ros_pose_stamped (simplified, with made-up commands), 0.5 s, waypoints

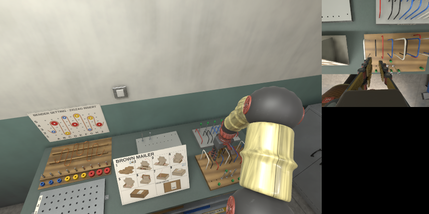R 453 -287 1049, 0 1 -100, 0 -100 -1, 22. Base. Camera 58 166 1898, 72 -19 -67, -25 -97 0
pose: {position: {x: 0.4531, y: -0.2874, z: 1.0488}, orientation: {x: -1.000, y: -0.002, z: -0.002, w: 0.004}}
gripper: {position: 0.0220}
base: {forward: 0.0000, left: 0.0000, turn_left: 0.000}

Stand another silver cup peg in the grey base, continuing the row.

pose: {position: {x: 0.3835, y: -0.3266, z: 1.0187}, orientation: {x: -1.000, y: -0.002, z: 0.002, w: 0.000}}
base: {forward: 0.0000, left: -0.0001, turn_left: 0.000}
